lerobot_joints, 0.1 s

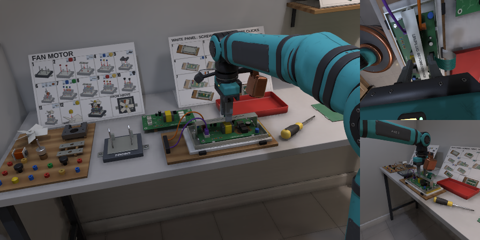R joints -19 0 100 0 80 96, 624 197 101, 0 0 -100, 97 23 0, 38. Camera -210 266 566, 86 9 -50, 5 -100 -8
{"j1.pos": -19.2, "j2.pos": 0.1, "j3.pos": 99.6, "j4.pos": 0.2, "j5.pos": 80.3, "j6.pos": 96.0, "grip.pos": 34}

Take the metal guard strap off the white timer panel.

{"j1.pos": -19.3, "j2.pos": 0.1, "j3.pos": 100.8, "j4.pos": -0.1, "j5.pos": 78.8, "j6.pos": 96.2, "grip.pos": 34}
